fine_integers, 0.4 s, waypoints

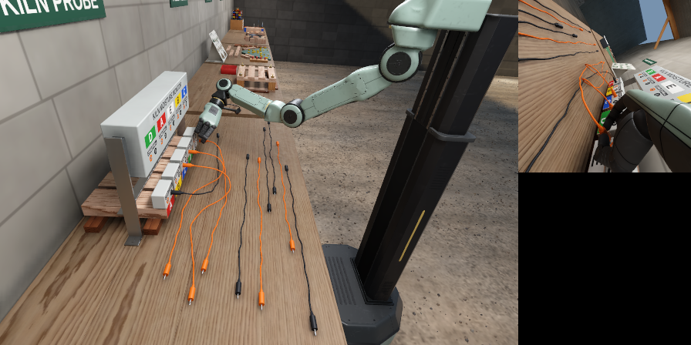R 748 -154 74, 44 17 -88, -2 98 18, 1, tips 23 41 129, 25 68 131, 8 54 76, -14 52 67. Base. Camera 535 939 622, -3 -85 -53, -100 0 6
74789,-15415,7446,363,26713,2502,145,2254,4075,12887,2456,6848,13080,831,5412,7568,-1355,5205,6684,0,0,0

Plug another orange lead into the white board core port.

75923,-15289,7579,137,26290,2502,55,2355,4871,12589,2560,6148,12689,833,5350,7595,-1357,5208,6676,16,0,3
